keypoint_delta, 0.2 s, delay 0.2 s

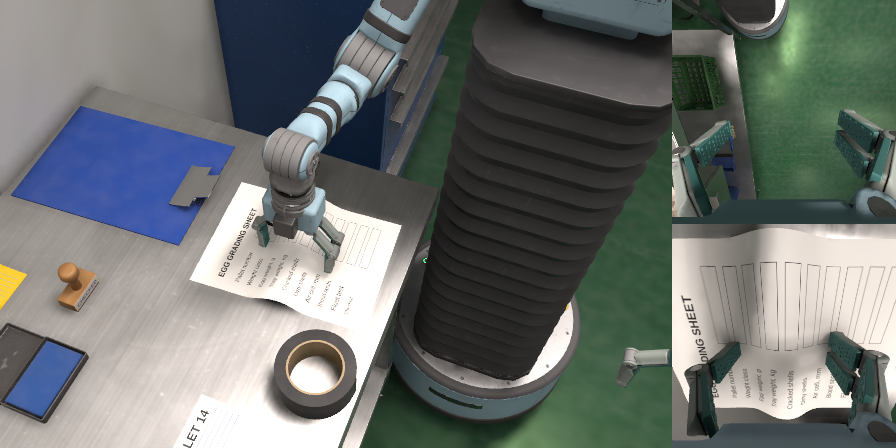R -59 930 615, 0 100 0, 95 0 -32, 104. L 390 744 290, 0 100 0, 93 0 -37, 120. Camera 938, 0 81 58, 100 0 0

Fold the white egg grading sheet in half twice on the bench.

R500501500513501496488501504 L499500500
